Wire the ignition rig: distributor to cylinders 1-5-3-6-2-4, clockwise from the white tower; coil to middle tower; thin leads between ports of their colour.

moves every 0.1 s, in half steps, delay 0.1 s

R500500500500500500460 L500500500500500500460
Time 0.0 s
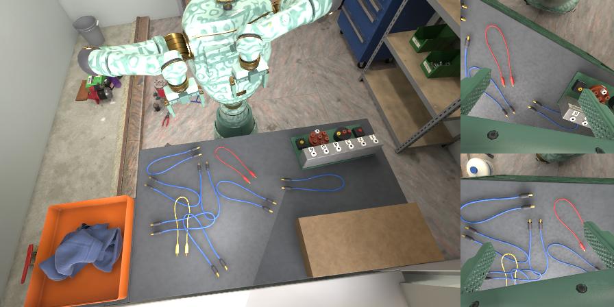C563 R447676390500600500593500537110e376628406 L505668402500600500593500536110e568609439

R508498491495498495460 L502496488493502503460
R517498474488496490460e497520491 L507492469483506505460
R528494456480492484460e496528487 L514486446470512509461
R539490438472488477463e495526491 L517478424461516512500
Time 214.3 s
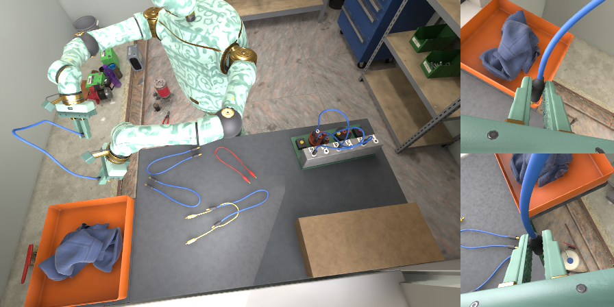C563 R356670358494582443400500510015e341648456 L380670318432567469458500591014e487645350

B490508507
B486510509
B483512511
B480515514
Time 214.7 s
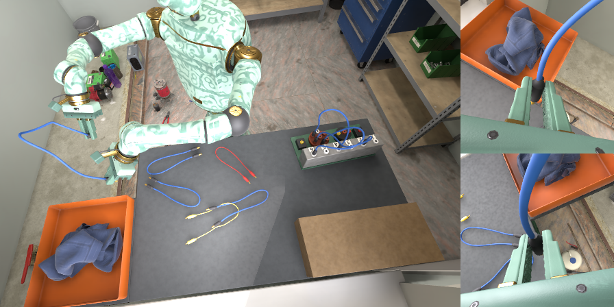C563 R363670357495582443400500508015e347648455 L388670318433567468456500590014e495645352

B477518516
B474520518
B472521520
B469523522
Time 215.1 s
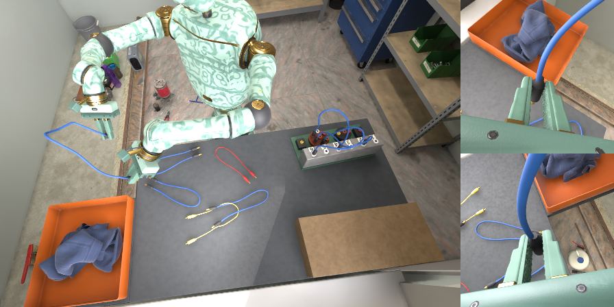C563 R381670356498582443400500503015e360648453 L407670318434567465452500588014e512645357

B466525523
B464527524
B462529526
B460530528
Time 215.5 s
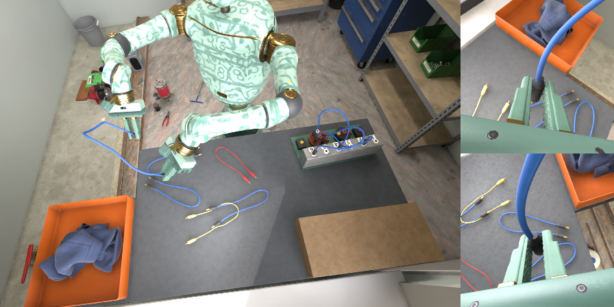C563 R407670356502582443400500496015e379648451 L436670320437567460446500584014e538645367

B458531529
B457532529
B455532530
B454533531
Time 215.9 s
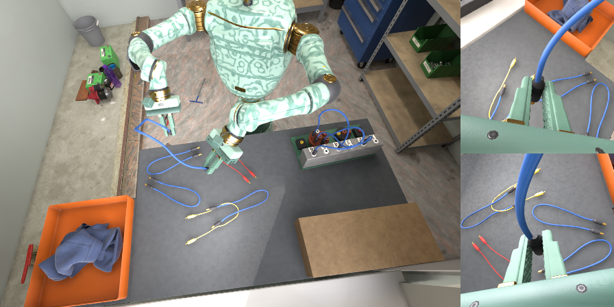C563 R440670358507582443401500487015e403648451 L472670325441567455439500579014e569645380

B454534531
B454534531
B454534531
B454534531
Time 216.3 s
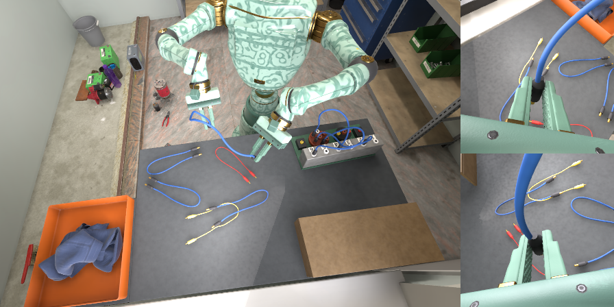C563 R475670364512582444403500478015e430648453 L510670334445567449432500573014e602645399

B455533531
B456532531
B456532530
B457532529
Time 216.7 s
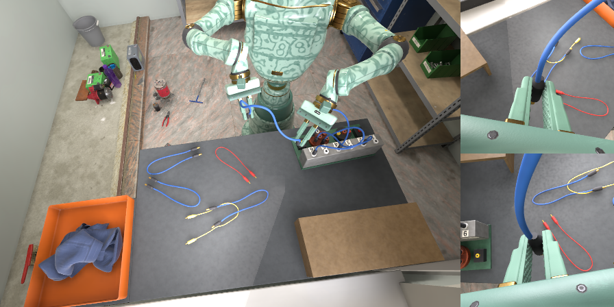C563 R510669374518582445405499468015e456648457 L548670347451567444425500566014e632645420

B459530528
B461529527
B463528525
B465526524
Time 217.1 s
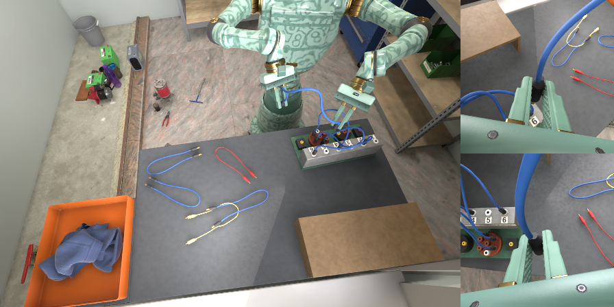C563 R540669385522582447408499460015e479648464 L580670361456566440419500559014e658645442

B467524522
B470523521
B473521519
B475518517
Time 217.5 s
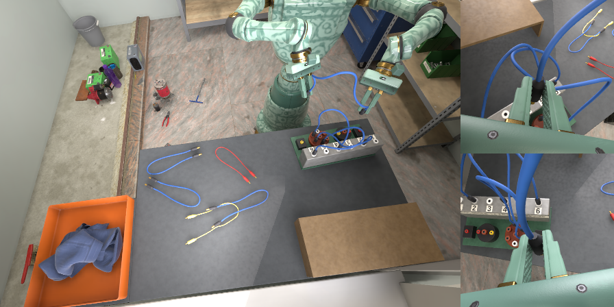C563 R564669396526582449411499454015e497648470 L605670375460566437415500553014e678645461

B478516515
B482514513
B485512510
B488509508
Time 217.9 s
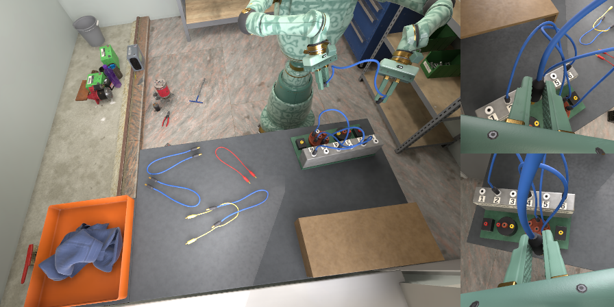C563 R579669404529582450414499450015e509648475 L621670386463566435413500549014e690645474

B491507506
B495504504
hold
hold
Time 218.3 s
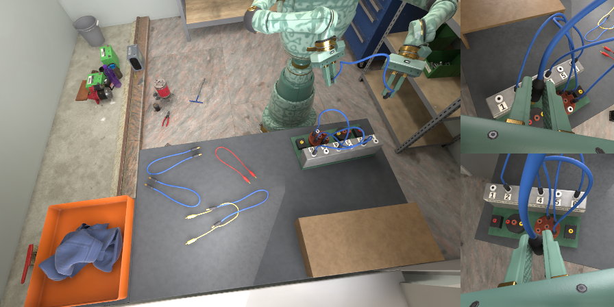C563 R586669408530582451415499448015e514648477 L628670390464566434412500548014e695645480

hold
hold
hold
hold
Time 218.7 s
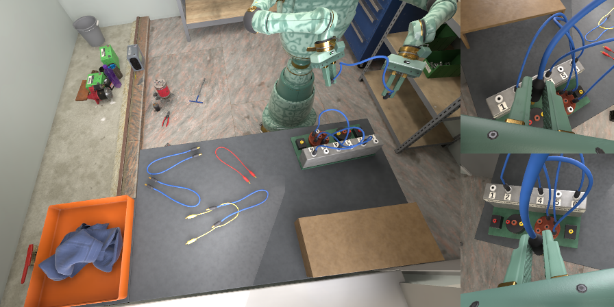C563 R585670408530582451415500448015e514648477 L628670390464567435412500548014e695645480

hold
hold
hold
hold
R502516502498500500500 L497518495496500501500
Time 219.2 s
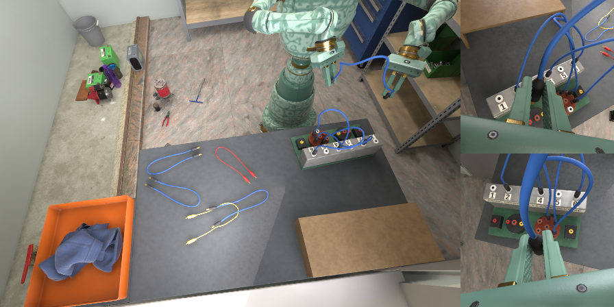C563 R585670408530582451415500448015e514648477 L628670390464567435412500548014e695645480

R502538502496500497500 L490540486493500505500
R502556502493500495500 L484560475487500506500
R504570503491500494500 L479574468482500509500
R503578505489500494500 L474584463478500510500
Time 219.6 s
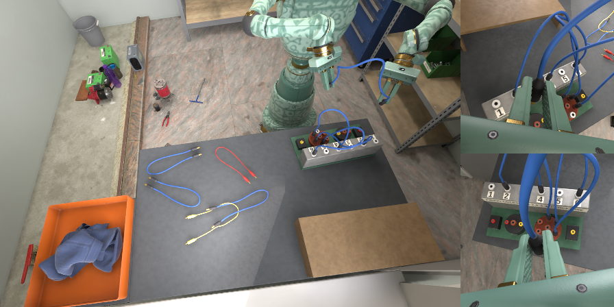C563 R586677408531580448415500448015e512654478 L626678386463562431412500548014e694651479

R505582505487498494500 L475588457476500512500
R505586505487498492500 L473590457476500512500
R505584505489500492500 L473590459476500512500
R503574505491500494500 L478580466480500511500
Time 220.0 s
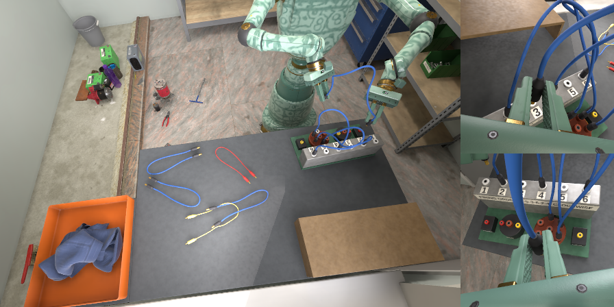C563 R587695408536573442415500448015e507668480 L620697377458546422412500548014e689668477

R503560505493500495500 L484566475484500507500
R503544505494500497500 L491548484489500504500
R501530504 L495534491493498503500
R500514502498500500500 L499516496
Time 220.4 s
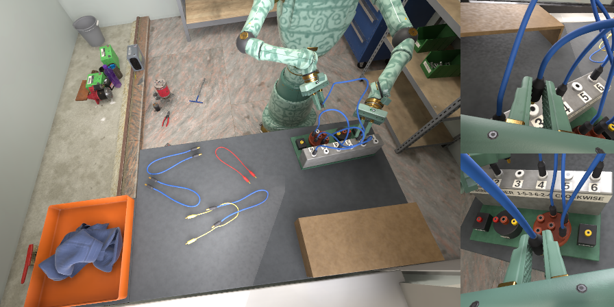C563 R588709409538568438415500448015e506678483 L616712371455534418412500548014e679682477

R500504502
hold
hold
hold
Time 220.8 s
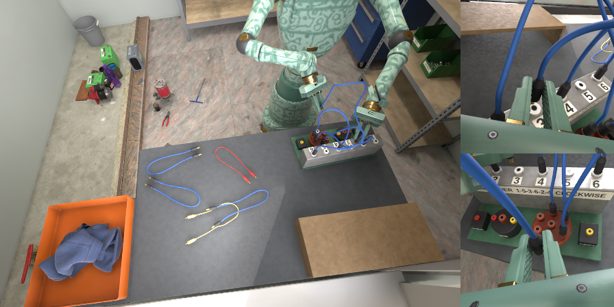C563 R588711409538568437415500448015e505680484 L616714370455533417412500547014e678685477

L500500502
hold
L498502502
L496506499
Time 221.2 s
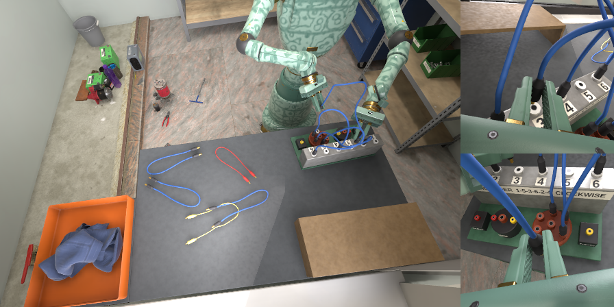C563 R587711409538568437415500448015e505680484 L616714370455533417412500547014e678685478

L496508499
L496508501
L494508501502500500500
L494508501
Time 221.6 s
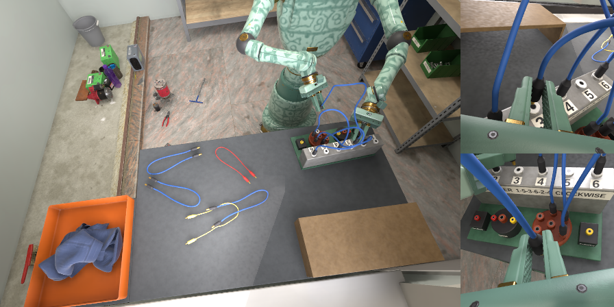C563 R587711409538568437415500448015e505680484 L615716370455533417412500547014e676686477

L496508499
L498510500500500498500
L500510502
L500510502
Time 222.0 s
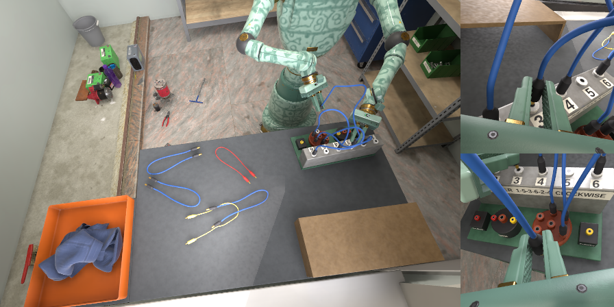C563 R587711409538568437415500448015e505680484 L614718370455534417412500548014e674686477

L500508502
L500508502
L502512502502500500500
L502514502
